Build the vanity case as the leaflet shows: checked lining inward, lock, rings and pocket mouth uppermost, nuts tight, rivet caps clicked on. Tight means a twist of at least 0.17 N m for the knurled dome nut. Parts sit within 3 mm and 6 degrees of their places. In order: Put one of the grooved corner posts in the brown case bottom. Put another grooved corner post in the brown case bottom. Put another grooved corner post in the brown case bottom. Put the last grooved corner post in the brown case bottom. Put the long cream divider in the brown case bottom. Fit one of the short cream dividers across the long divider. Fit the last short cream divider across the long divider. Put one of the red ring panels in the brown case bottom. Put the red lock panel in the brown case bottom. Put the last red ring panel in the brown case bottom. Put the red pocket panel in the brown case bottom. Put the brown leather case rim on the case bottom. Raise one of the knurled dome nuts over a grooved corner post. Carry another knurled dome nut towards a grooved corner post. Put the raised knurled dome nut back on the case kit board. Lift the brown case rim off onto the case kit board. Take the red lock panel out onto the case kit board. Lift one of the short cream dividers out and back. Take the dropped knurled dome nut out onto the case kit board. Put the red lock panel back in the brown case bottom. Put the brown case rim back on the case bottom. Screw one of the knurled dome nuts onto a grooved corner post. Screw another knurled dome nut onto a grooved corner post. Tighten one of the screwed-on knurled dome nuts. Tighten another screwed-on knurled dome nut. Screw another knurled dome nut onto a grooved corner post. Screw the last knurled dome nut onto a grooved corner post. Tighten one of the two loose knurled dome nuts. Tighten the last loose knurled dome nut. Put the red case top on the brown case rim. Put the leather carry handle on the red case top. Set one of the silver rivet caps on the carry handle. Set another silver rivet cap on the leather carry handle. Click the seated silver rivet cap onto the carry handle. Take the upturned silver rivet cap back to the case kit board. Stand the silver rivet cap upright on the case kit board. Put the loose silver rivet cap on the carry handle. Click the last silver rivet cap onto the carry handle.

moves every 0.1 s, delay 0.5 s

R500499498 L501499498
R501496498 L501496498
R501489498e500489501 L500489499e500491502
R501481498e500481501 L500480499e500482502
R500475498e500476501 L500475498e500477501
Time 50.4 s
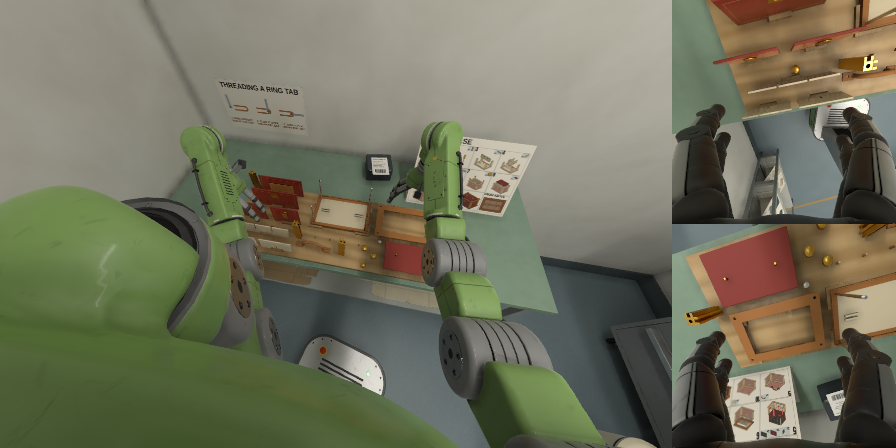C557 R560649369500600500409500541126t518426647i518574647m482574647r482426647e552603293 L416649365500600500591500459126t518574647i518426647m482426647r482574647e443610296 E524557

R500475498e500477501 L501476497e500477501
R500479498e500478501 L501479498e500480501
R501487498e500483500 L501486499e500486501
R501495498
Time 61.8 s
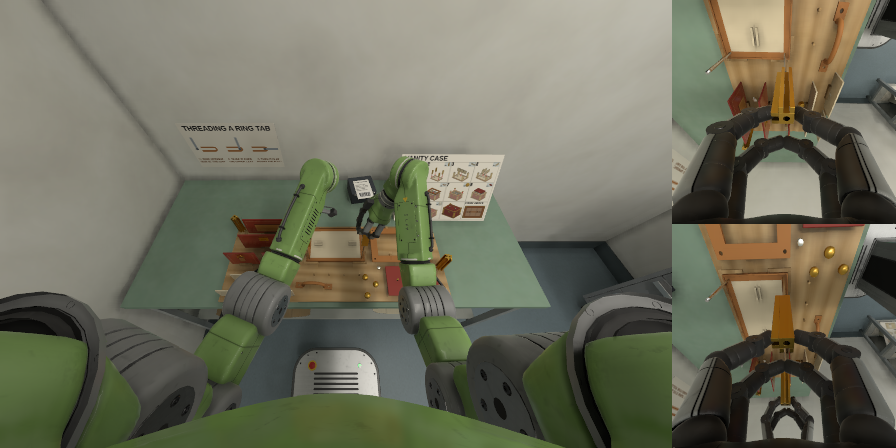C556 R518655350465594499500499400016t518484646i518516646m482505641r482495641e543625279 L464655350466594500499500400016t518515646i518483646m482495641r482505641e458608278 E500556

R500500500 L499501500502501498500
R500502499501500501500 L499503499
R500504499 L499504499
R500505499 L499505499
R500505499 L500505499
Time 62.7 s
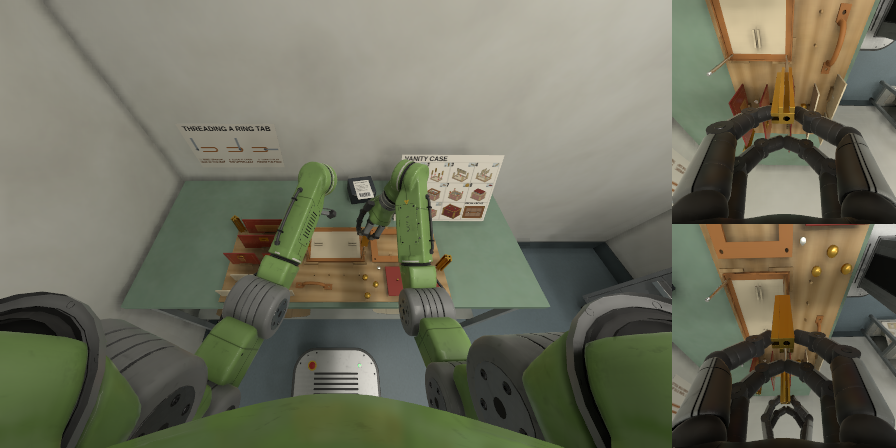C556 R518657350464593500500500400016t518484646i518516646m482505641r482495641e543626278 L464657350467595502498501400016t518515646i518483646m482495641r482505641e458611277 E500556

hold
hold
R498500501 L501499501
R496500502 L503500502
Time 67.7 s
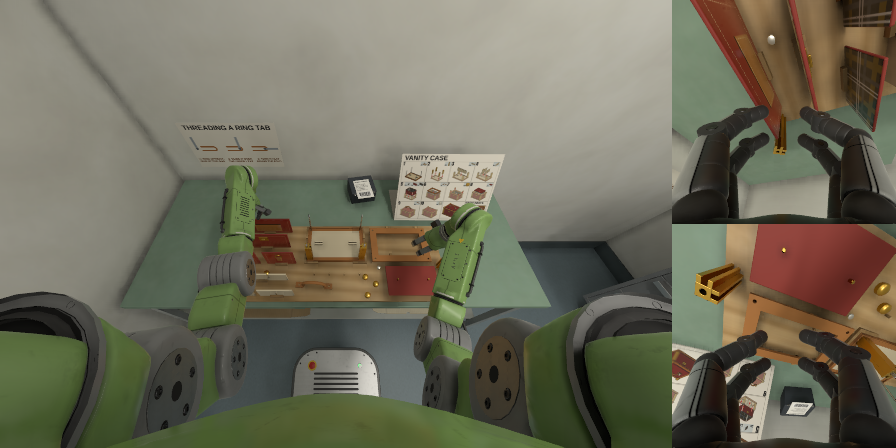C556 R579678347492597524404499470034t518475646i518525646m482524646r482476646e552638263 L408679378478597509462500408034t518525646i518475646m482475646r482525646e438615294 E500556

hold
hold
hold
hold
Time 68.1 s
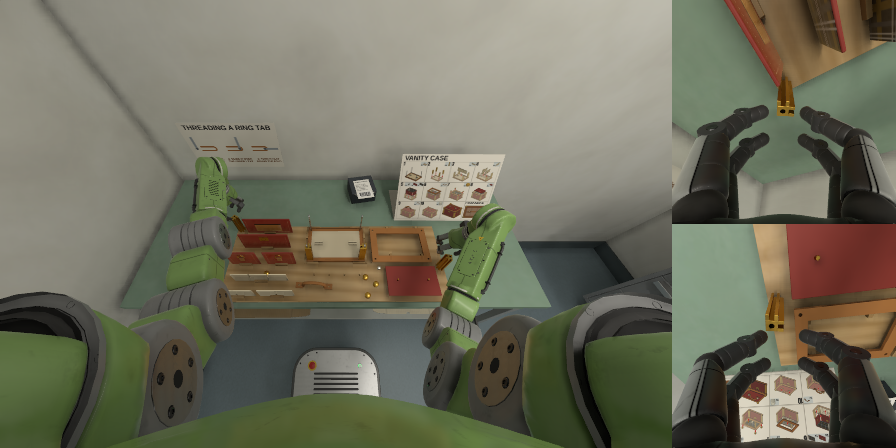C556 R600680345503598520401500514034t518475646i518525646m482524646r482476646e559636268 L386680388483598510448500414034t518525646i518475646m482475646r482525646e422602310 E500556

hold
hold
hold
R500499499
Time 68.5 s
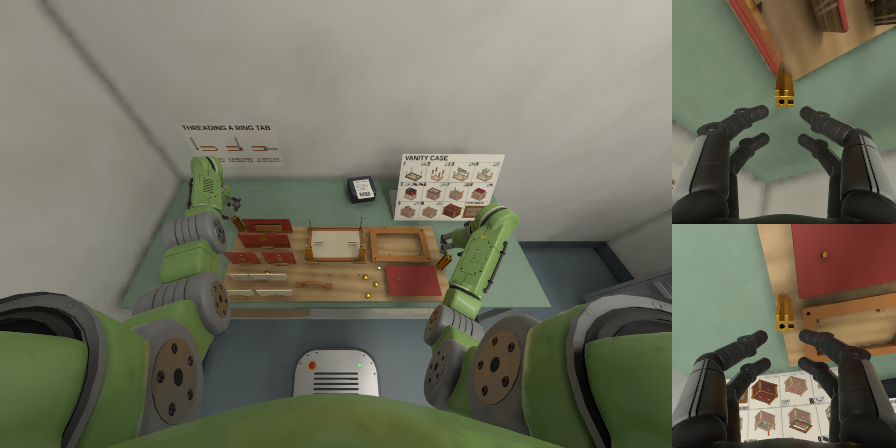C556 R601680345504598520401500516034t518475646i518525646m482524646r482476646e559636269 L385680389483598511448501415034t518525646i518475646m482475646r482525646e421602311 E500556

hold
hold
R500510499500502500500 L501509499499501500500
R500519499500503501500 L500518500
R499520499 L500519499499501501500
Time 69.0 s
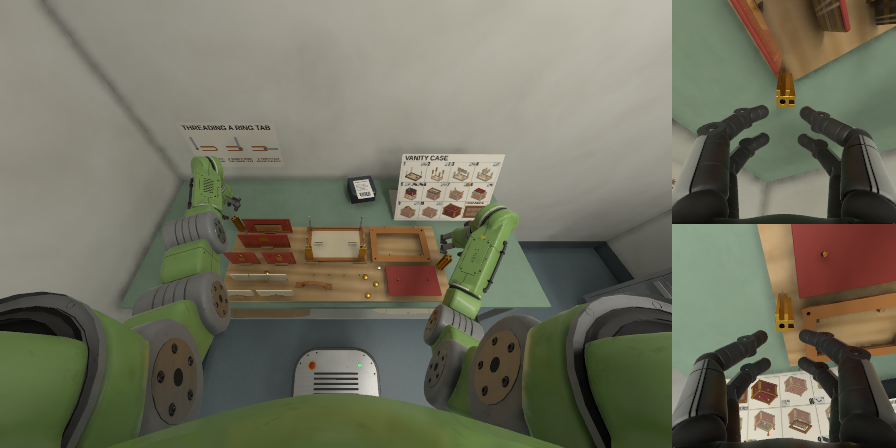C556 R601680345504598520401501516034t518475646i518525646m482524646r482476646e560636268 L385680389483598511448501415034t518525646i518475646m482475646r482525646e422602310 E500556

R500514500 L501514499
R500507499 L501507498
hold
hold
Rt500502500i500498500m500498500r500502500 Lt500498500i500503500m500503500r500498500
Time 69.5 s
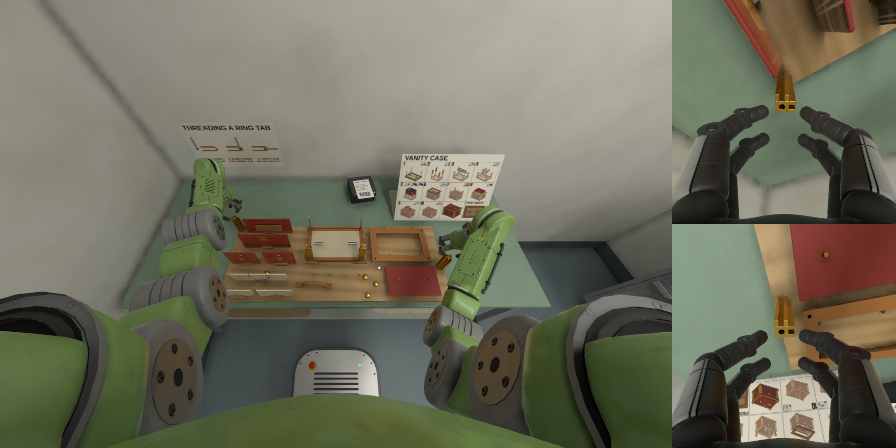C556 R601685345504598520402500519034t518475646i518525646m482524646r482476646e559637268 L385685389483598510447499415034t518525646i518475646m482475646r482525646e421600314 E500556

Rt500507500i500492500m500493500r500507500 Lt500493500i500508500m500508500r500492500
Rt500511500i500489500m500489500r500511500 Lt500489500i500512500m500512500r500489500
Rt500511500i500488500m500489500r500511500 Lt500489500i500512500m500512500r500489500
Rt500501500i500496499m500497499r500503499 Lt500499500i500504499m500503499r500497499
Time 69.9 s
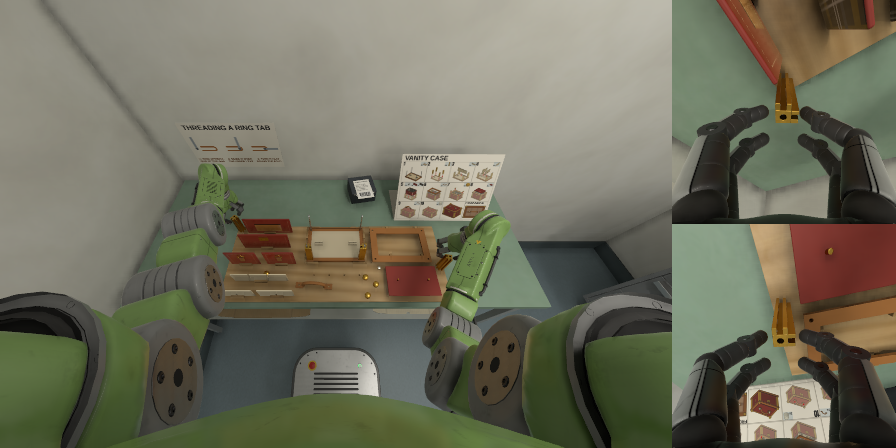C556 R601688345503598520402500519034t518475646i518525646m482524646r482476646e559638267 L385688389482598510447499416034t518525646i518475646m482475646r482525646e421600314 E500556

Rt500510495i500482492m500486493r500514493 Lt500490495i500518492m500514493r500486493
Rt500520489i500468482m500474485r500526485 Lt500480489i500532482m500526484r500474485
R500500499t500527486i500463478m500469481r500531481 Lt500473485i500536478m500531480r500469481
Ri500465479m500477486r500523486 Lm500523486r500477486
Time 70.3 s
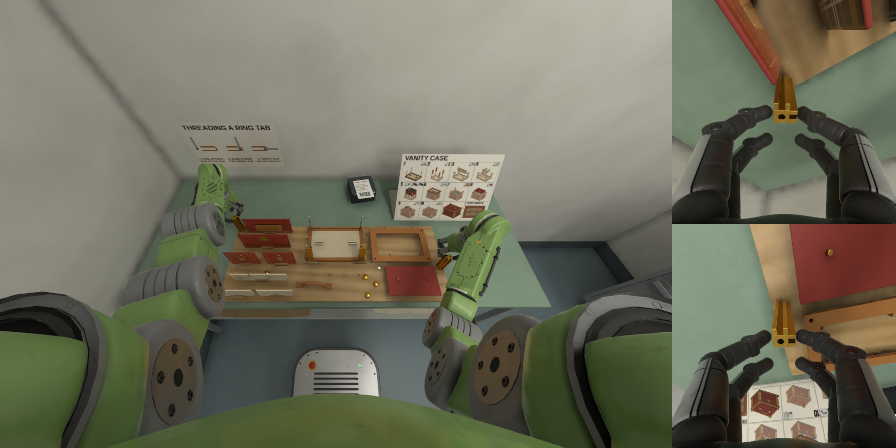C556 R601688345504598520402500519020t518482646i518518647m482517646r482483646e559638267 L385688389482598510447499416020t518518647i518482647m482483647r482518646e421600314 E500556

Rt500527487i500463479m500476486r500524486 Lt500473486i500537478m500525485r500476485
Lr500476486
hold
hold
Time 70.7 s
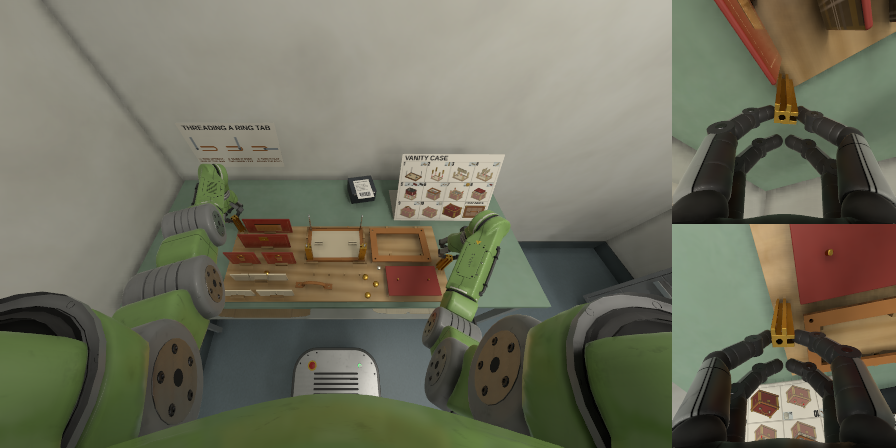C556 R601688345503598520402500519017t519483646i518516646m482505641r482495641e559638267 L385689389482598510447499416017t518517646i518484646m482495641r482506641e421600314 E500556

hold
hold
L501498497
R501498499
hold
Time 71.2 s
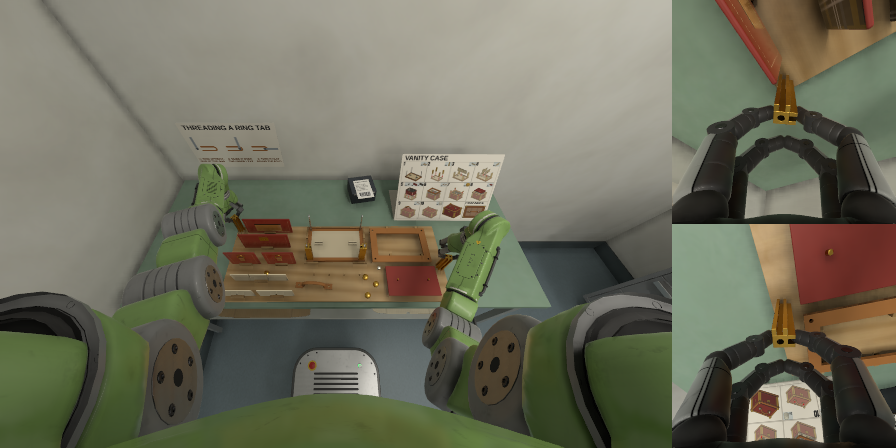C556 R601688345504598520402500519016t519484646i518516646m482505642r482495642e559638267 L385688389482598510447499416016t518516645i518484646m482496642r482505642e421600314 E500556

hold
R500500498
hold
R499492499 L501489497
R498479500 L501473497
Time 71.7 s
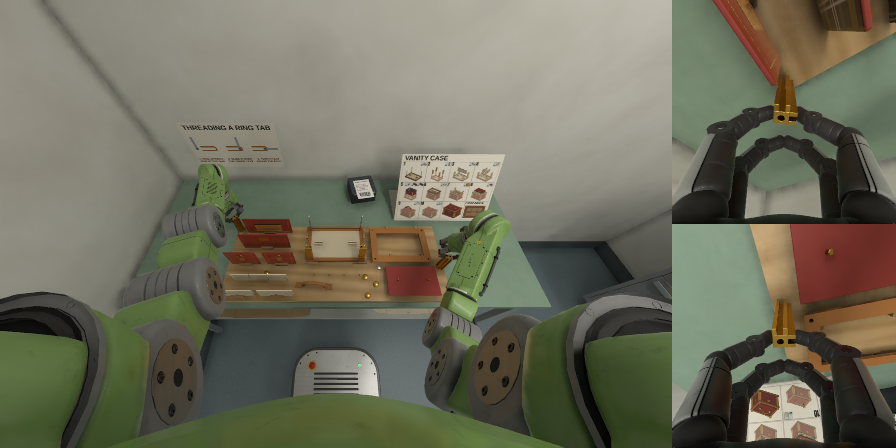C556 R601688345504598520402500519016t519484646i518516646m482505642r482495642e559638267 L385688389482598510446499416016t518516645i518484646m482496642r482505642e421600314 E500556

R492471503 L503456497
R481472509500499500500 L505442497500499499500
R466476517500497500500 L509442497500498499500
R453479524500497500500 L513456498500497500500
R446479528500496500500 L526473497499495500500
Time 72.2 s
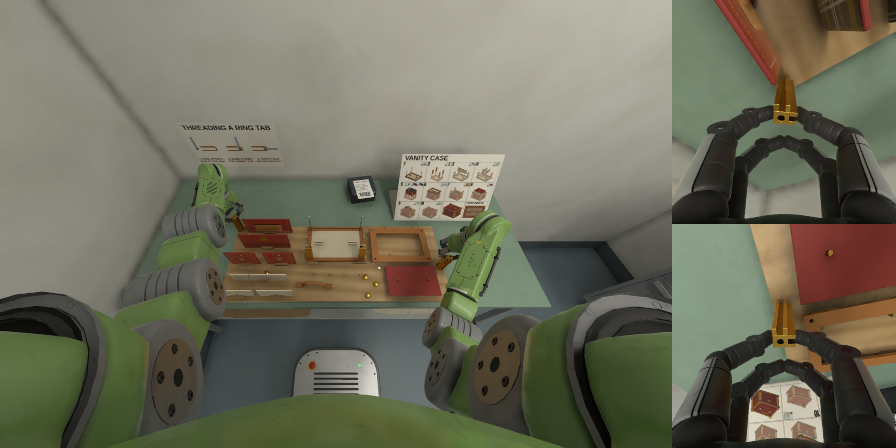C556 R601686345504598520402500519016t519484646i518516646m482505642r482495642e559637267 L385686389482598510447499416016t518516645i518484646m482496642r482505642e422601311 E500556

R443478530500496501500 L545483497499491500500
R443479529500496501500 L561489495499487500500
R444479528500496501500 L569490494499486500500
R445478528500496501500 L572490493499486499500
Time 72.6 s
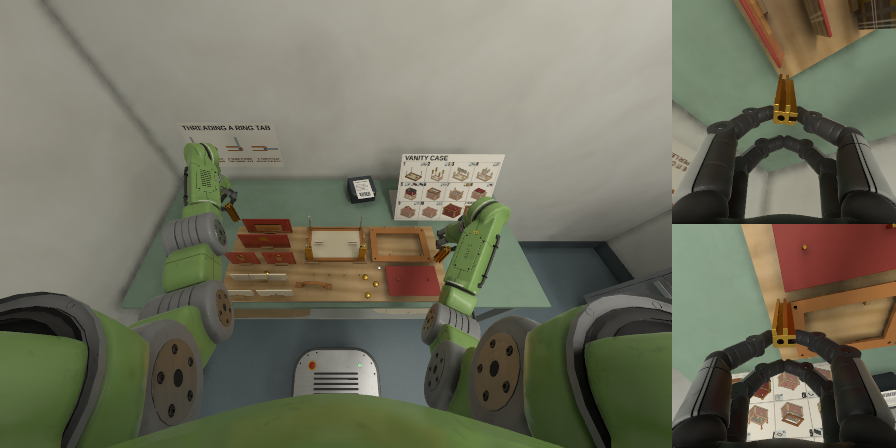C556 R590675351504598520401500516016t519484646i518516646m482505642r482495642e556635272 L388664389482598511448500415016t518516645i518484646m482496642r482505642e424599308 E500556

R445478528501496501500 L571491493499485499500
R444479528501496500500 L570492493499485500500e531494505
R443479529500496500500 L570492494499485500500e532491507
R444479528500496501500 L569492494500486499500e531490507
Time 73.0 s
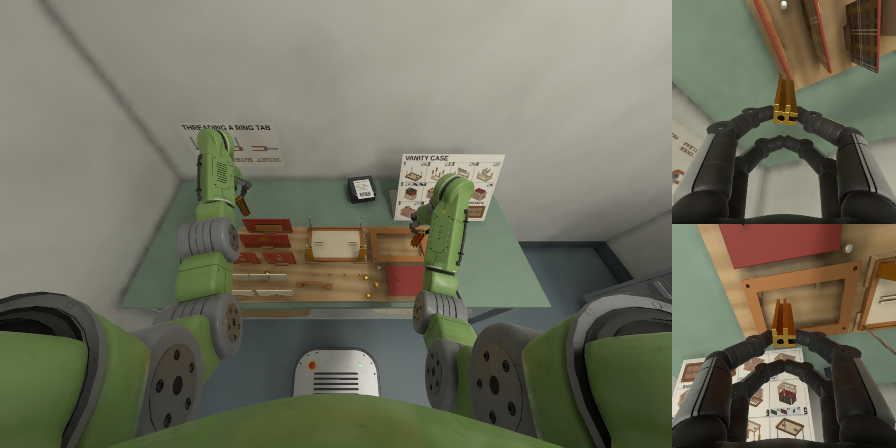C556 R566666363503598520401501511016t519484646i518516646m482505642r482495642e551631281 L408657387480598508461500408016t518516645i518484646m482496642r482505642e436601305 E500556

R449482526501497501500 L565493494500487499500
R460489520501497501500 L551498495500490499500
R477503510 L530508496499494499500
R491509503 L512511496499497499500
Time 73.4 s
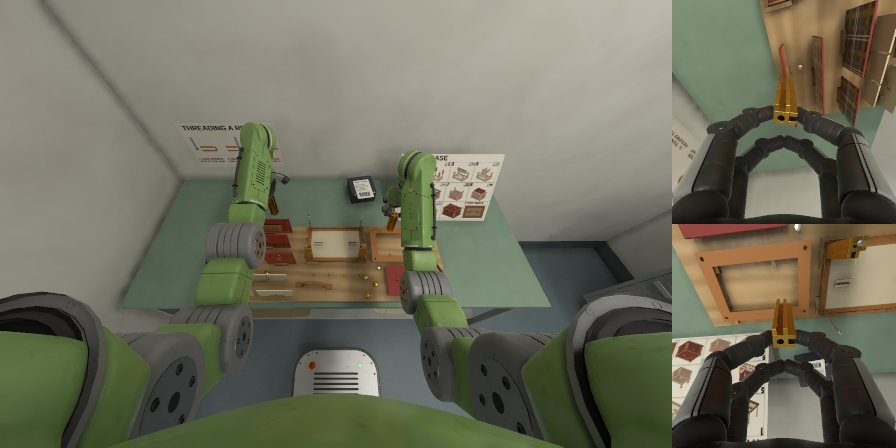C556 R542658376502598520400501505016t519484646i518516646m482505642r482495642e542624293 L438654385479598504481500402016t518516645i518484646m482496642r482505642e450600305 E500556

R498506500 L504506497
hold
hold
hold
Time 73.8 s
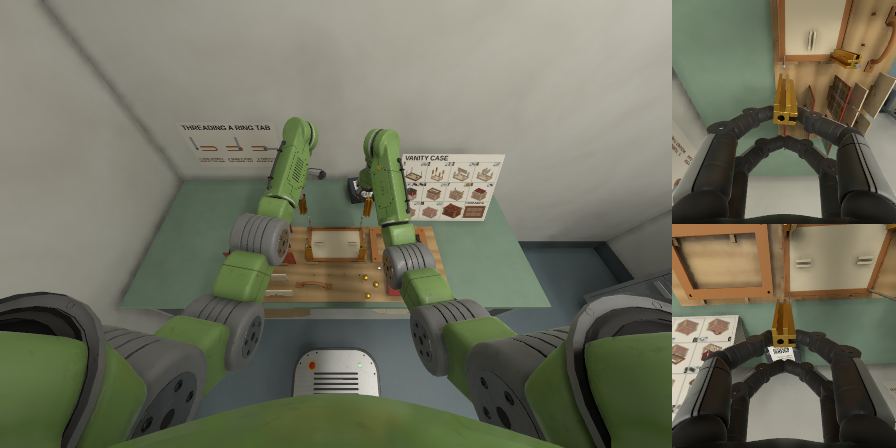C556 R524652386501598520400500501016t519484646i518516646m482505642r482495642e535617301 L461652383479598501497500400016t518516645i518484646m482496642r482505642e458598306 E500556

hold
hold
L499499500
hold
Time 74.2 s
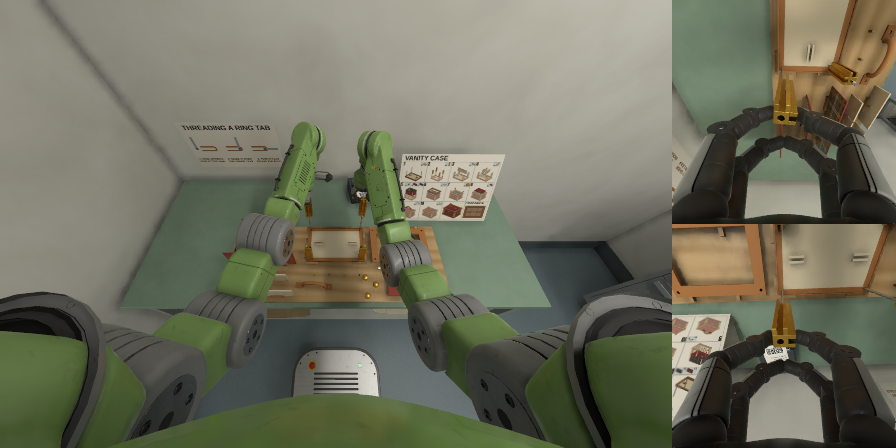C556 R521655387500598520400500501016t519484646i518516646m482505642r482495642e534617302 L464655382479598499500499400016t518516645i518484646m482496642r482505642e460599307 E500556

hold
hold
R499497497501498499500 L499499497502497500500
R499497497501497499500 L499500496504495499500
R499499497 L499502496503496499500
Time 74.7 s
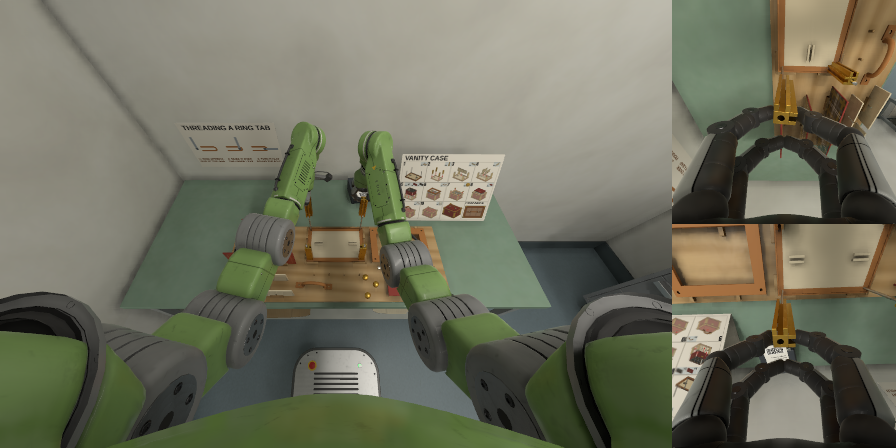C556 R521655387500598520400500501016t519484646i518516646m482505642r482495642e534617302 L464655383480598499500499400016t518516645i518484646m482496642r482505642e460599307 E500556

R500503498 L500504497
R500505498 L500506498
R500505499 L500505499
L500502499
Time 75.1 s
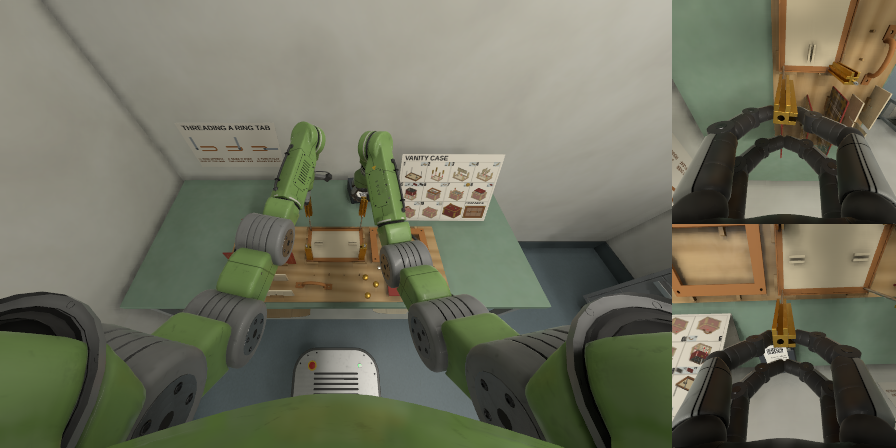C556 R521655387500598521400500499016t519484646i518516646m482505642r482495642e534617301 L463655383480598500502501400016t518516645i518484646m482496642r482505642e459600306 E500556

hold
R500499498 L500499498
hold
hold
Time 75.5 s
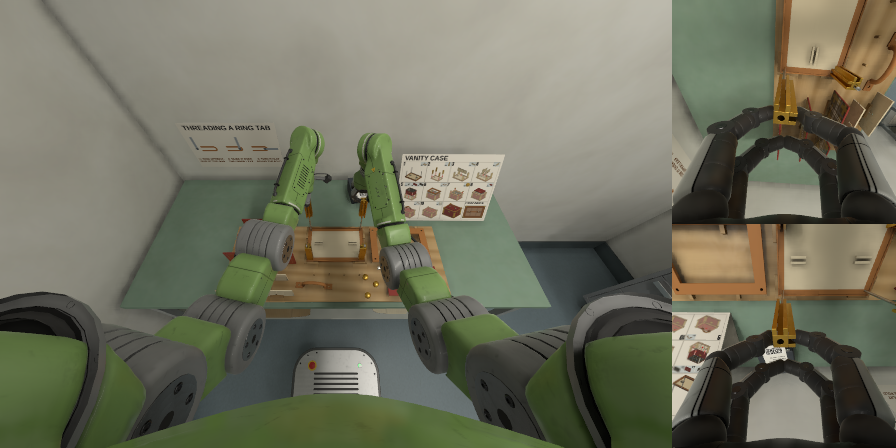C556 R521656387500598521400501498016t519484646i518516646m482505642r482495642e534618301 L463658382480598501505502400016t518516645i518484646m482496642r482505642e459602306 E500556

hold
R498499497 L502499497
R497499495 L503500495
R497501495 L503501495
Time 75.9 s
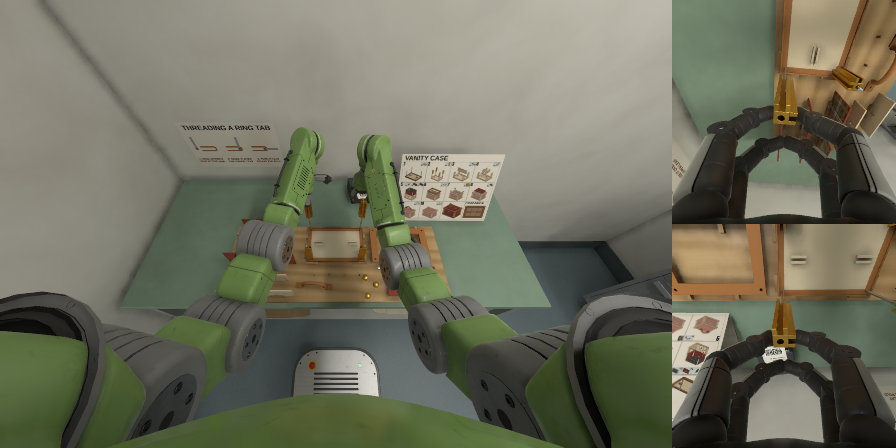C556 R521657387500598521400500498016t519484646i518516646m482505642r482495642e534618300 L463658382480598501505502400016t518516645i518484646m482496642r482505642e459602305 E500556

R498503496 L502503496
R499506498 L500506497
R500511499 L499511499
R502520501 L498520500
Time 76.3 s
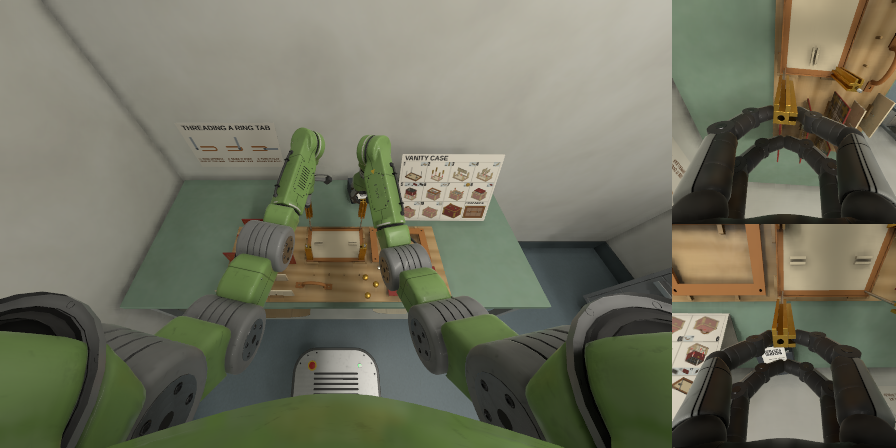C556 R520657386500598521400501498016t519484646i518516646m482505642r482495642e534619300 L464658382480598501505502400016t518516645i518484646m482496642r482505642e459603305 E500556

R503528502 L497529501
R502535500 L498535500
R501538498 L499537499
R500535498 L500534498
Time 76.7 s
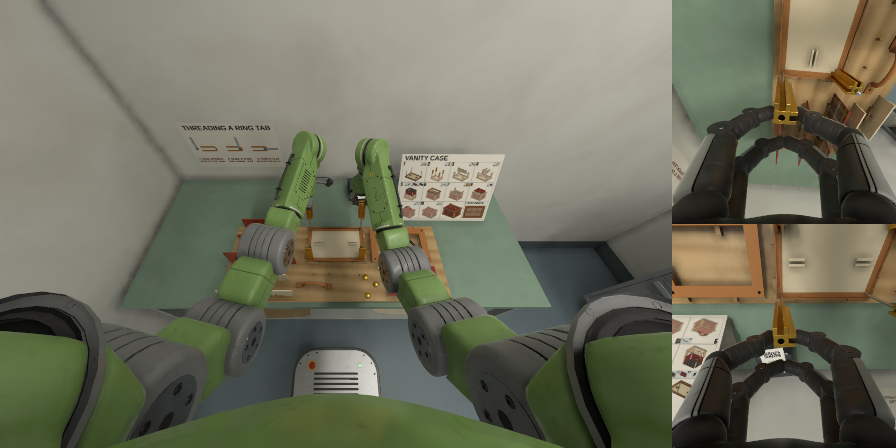C556 R520660386500598521400501498016t518485645i518516646m482505642r482495642e534620299 L464661381480598502505503400016t518516645i518484646m482496642r482505642e459604305 E500556

R500529497 L500529498
R500521497 L500520498
R500512498 L500512498
R500505499 L500505499
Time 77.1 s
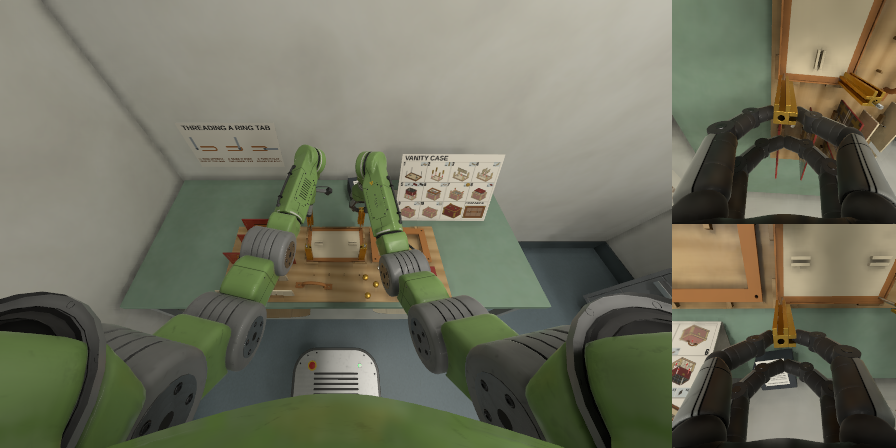C556 R521674387500598521400501498016t518484646i518516646m482505642r482495642e534623298 L464676382480598501505502400016t518516645i518484646m482496642r482505642e459609305 E500556

hold
hold
R500499499
hold
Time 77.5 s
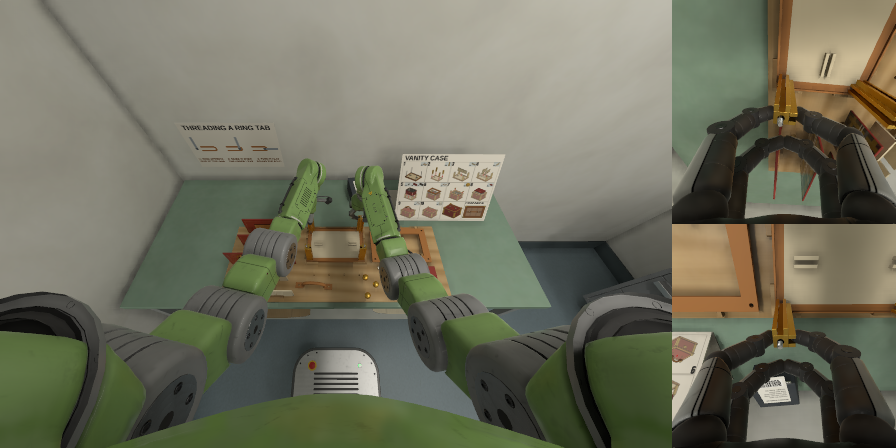C556 R521684386500598521400501498016t518484646i518516646m482505642r482495642e534624297 L463685382480598501505502400016t518516645i518484646m482496642r482505642e459611306 E500556

hold
hold
hold
hold
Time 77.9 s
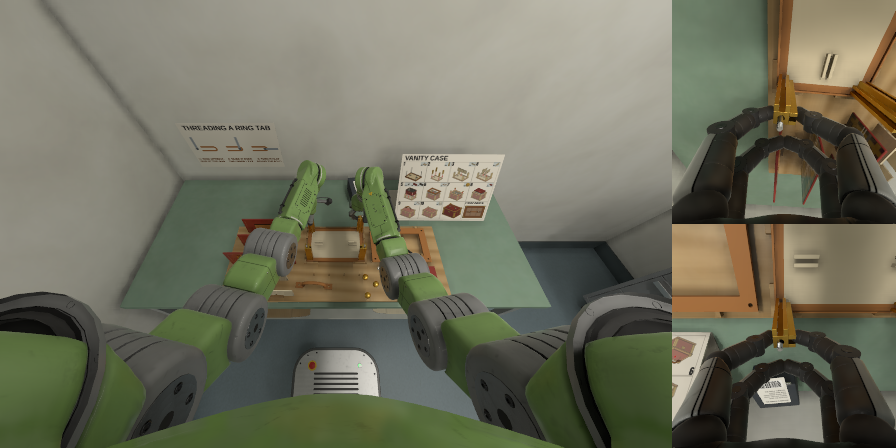C556 R521684387500598521400500498016t518484646i518516646m482505642r482495642e535624297 L464686382480598501505502400016t518516645i518484646m482496642r482505642e459611306 E500556

hold
Rm500477486r500523486 Lm500523484r500477485
Rt500525487i500464479m500479486r500521486 Lt500475488i500536480m500521486r500478486
Rt500512495i500481492m500491494r500509494 Lt500488495i500519492m500509494r500491494
R499500498t500499500i500499500m500503500r500497500 Lt500501500i500501500m500497500r500503500
R499501498i500501500m500504500r500496500 Li500499500m500496500r500505500
Rt500499500i500502500m500505501r500495501 L499499498t500501500i500499500m500495501r500505501
Rt500499500i500502500m500504501r500496501 Lt500501500i500498500m500496501r500504501
Rt500498500i500503500m500504501r500496501 Lt500503500i500498500m500496501r500504501
Rt500493500i500507500m500512503r500488503 Lt500507500i500494500m500488503r500511503
Rt500492500i500506500m500513503r500487503 Lt500507500m500487503r500512503
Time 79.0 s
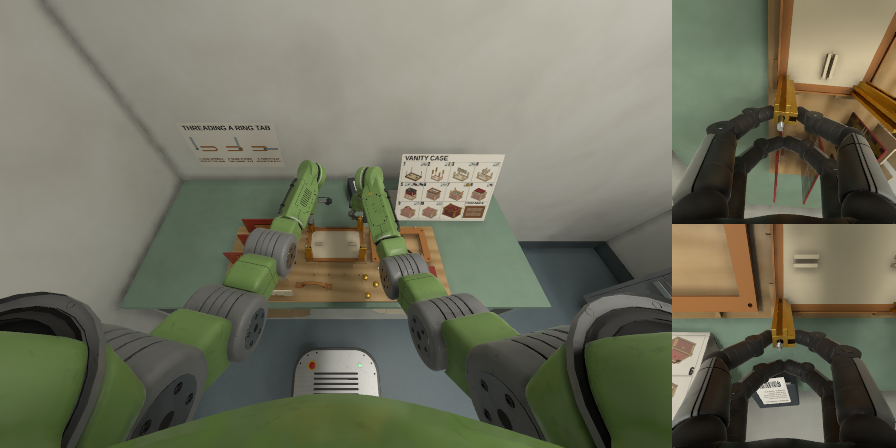C556 R521684387500598521400500498019t518482646i518517646m482507641r482493641e535624297 L464686382480598502505502400019t518518646i518483646m482494641r482507641e459611306 E500556

Rt500496500i500504500m500512503r500488503 Lt500504500m500488503r500511503
Rm500507502r500493502 Lt500500501m500493502r500507502
hold
L500498499m500498501r500502501
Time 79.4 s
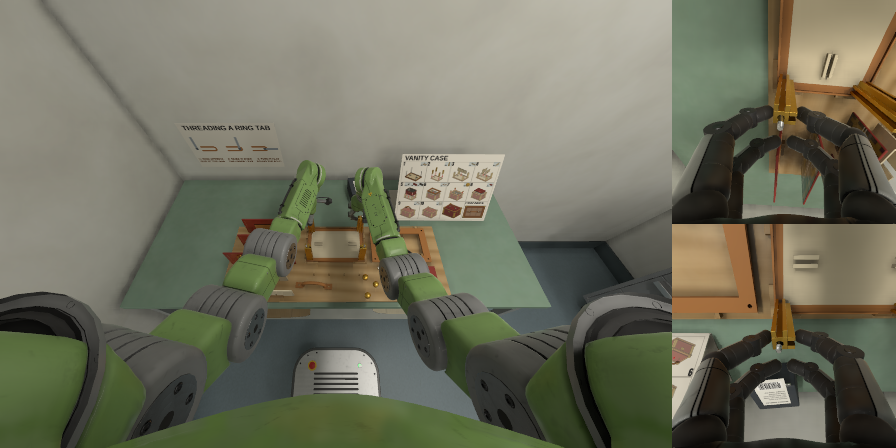C556 R521685387500598521400500498026t519479646i518521647m482513643r482487643e534625297 L463686382480598501505502400026t518521646i518480647m482487643r482513643e459612306 E500556

R501490498500499500500 L500488499
R502476498500497500500 L500473498
R512474493499488500500 L493468489500500499500
R526482485496474499500 L482473475500500498500
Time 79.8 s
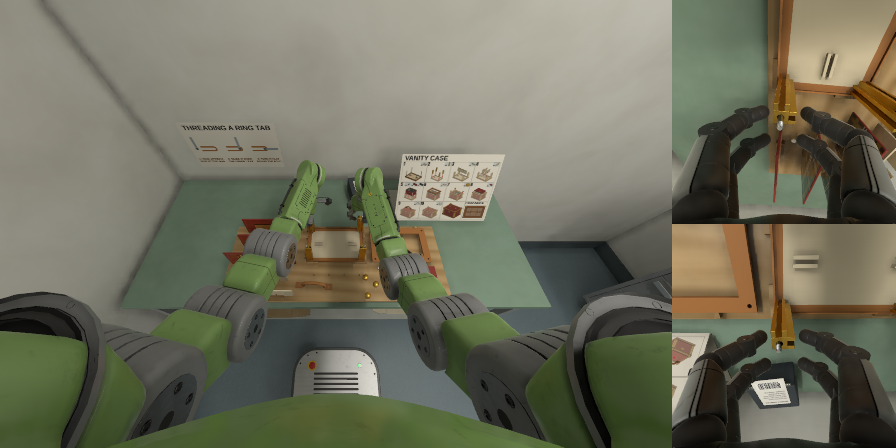C556 R521685387500598521400500498034t518475646i518525647m482525646r482475646e534625297 L463686382480598501505502400033t518525647i518475647m482476646r482524646e459612306 E500556

R531494483495468499500 L470487459500501497500
R527501485496471499500 L461500448499501496500t500499500
R528513484496470498500 L457509444499501496500t500494500i500505500m500505500r500495500
R534523483495463497500 L456511443499502495500
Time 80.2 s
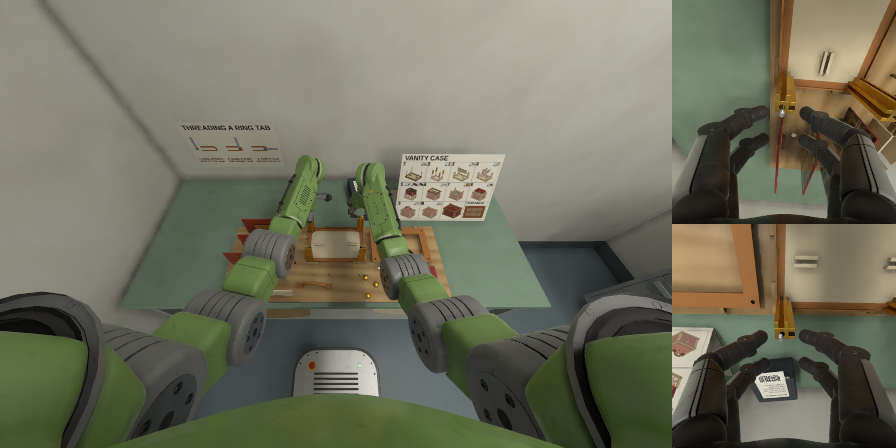C556 R523677386498598521400500490034t518475646i518525647m482525646r482475646e536624296 L462677381481598502505503400033t518524647i518475647m482475647r482525646e458612303 E500556

R540531480495457496500 L456512443498502495500t500494500i500505500m500505500
R543533478496454495500 L457511443498501495500i500505500m500505500r500495500
R542533477497455494500e508504496 L463512449499501496500t500497499i500504499m500504499r500496499e492506457
R539530479498458494500e510506492 L470513459499501497500t500492497i500512496m500512496r500488496
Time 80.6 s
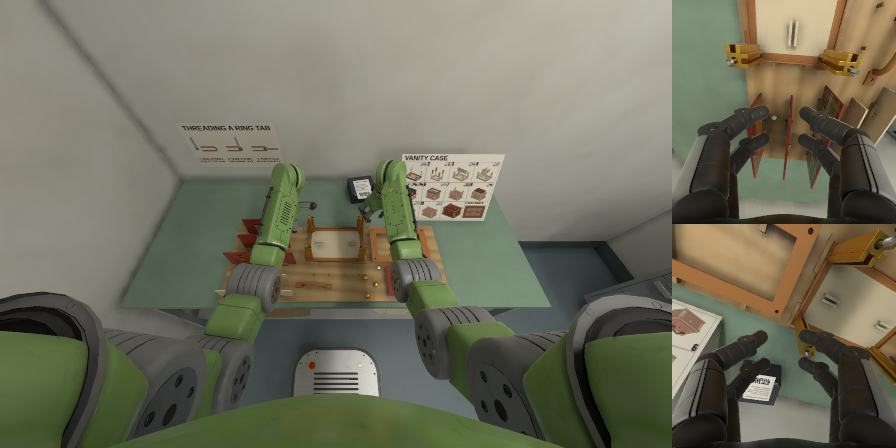C556 R535678380493599513415500448034t518475646i518525647m482525646r482475646e542626295 L448675362487599503503504400031t518523647i518476647m482475647r482525646e449622283 E500556

R531524483499467495500 L477517470t500498500i500502500m500502500r500498500
R520517487500477497500 L482522477499500499500t500502501i500499501m500499501
R510508494500487498500 L487523483499500499500
R504502498 L492521489
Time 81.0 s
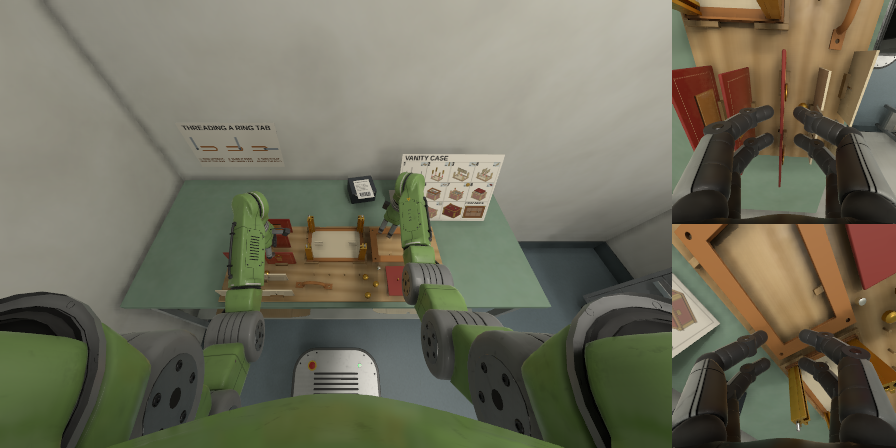C556 R552692371495600502463500407034t518475646i518525647m482525646r482475646e549628292 L431680339495600503501503400019t518517647i518482646m482482646r482519646e444628261 E500556

L496514494
L499506497500500500500
hold
hold
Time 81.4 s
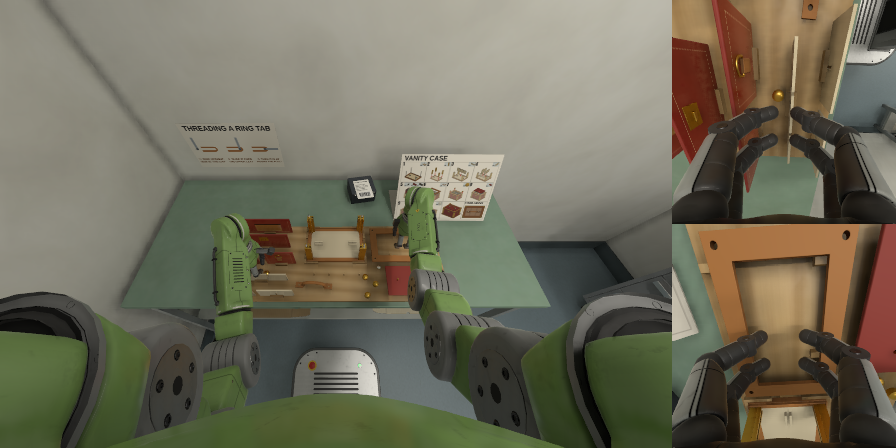C556 R562700366499600500498500400034t518475646i518525647m482525646r482475646e551630290 L423687330498600502500502400014t518515646i518485646m482485646r482516646e443630254 E500556

L500499499
hold
L500502500
L500510500
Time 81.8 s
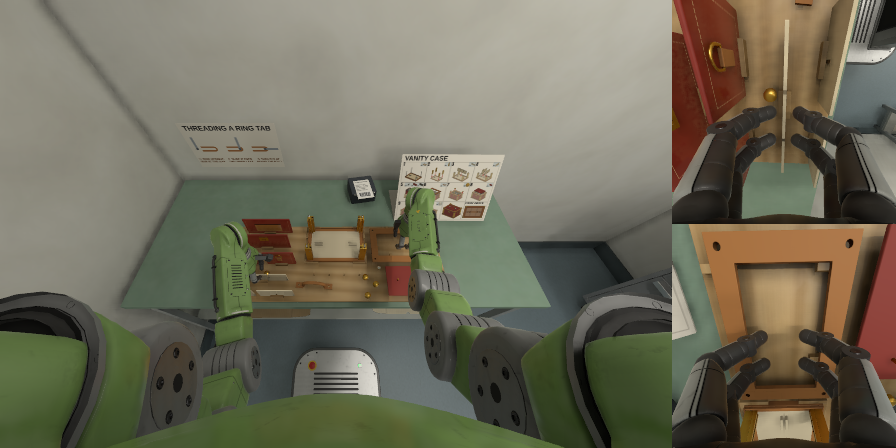C556 R562700366500600499500499400034t518475646i518525647m482525646r482475646e551630290 L422693328498600502500502400017t518517647i518484646m482483646r482516646e443632252 E500556

L500518499
L500518499500501500500
L500513499
L500507499500500500500
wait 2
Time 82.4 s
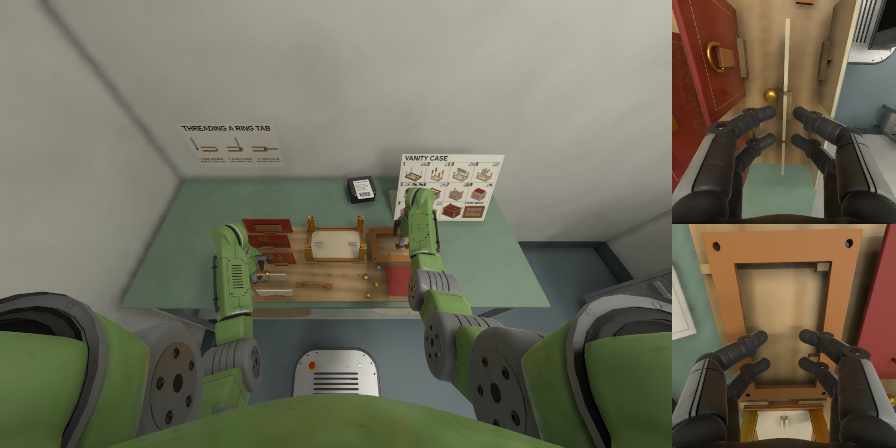C556 R562700366500600499500499400034t519475646i518525647m482525646r482475646e551630290 L422694328498600502500502400017t518517647i518484646m482483646r482516646e443632252 E500556

Lt500496500i500503500m500503500r500497500
Lt500495500i500505500m500505500r500496500
Lt500495500r500496500
Lt500495500i500505500m500505500r500496500
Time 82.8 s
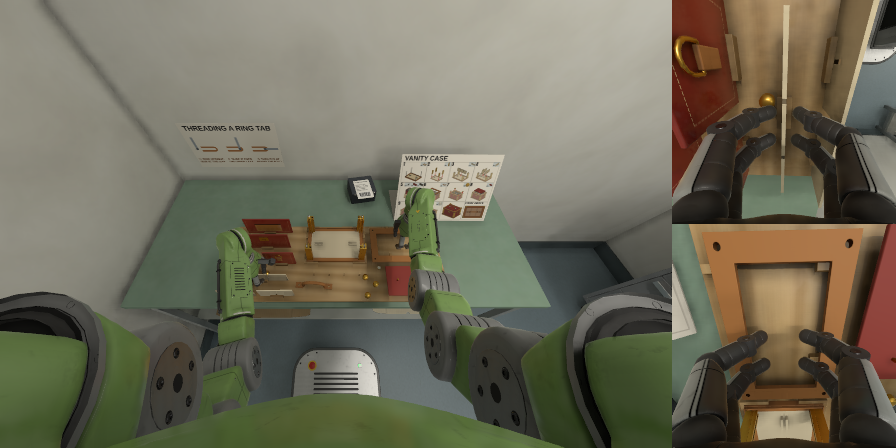C556 R562700366500600499500499400034t519475646i518525647m482525646r482475646e551630290 L422701328498600501499501400017t518517647i518484646m482483646r482516646e443634253 E500556

Lt500495500i500505500m500505500r500496500
Lt500495500i500505500m500505500r500496500
Lt500495500i500505500m500505500r500496500
Lt500500499i500501500m500505500r500495500
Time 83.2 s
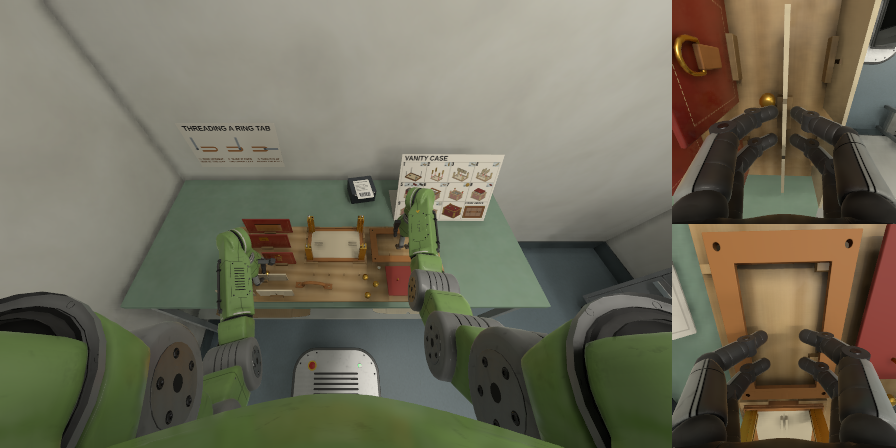C556 R562700366500600499500499400034t518475646i518525647m482525646r482475646e551630290 L422701328498600501500501400009t518512647i518487647m482487646r482513646e443634253 E500556

Li500500499m500500499r500498500
Lt500487494i500517492m500516492r500485493
Lt500477488i500531482m500529482r500472483
Lt500471483i500538474m500538474r500464474
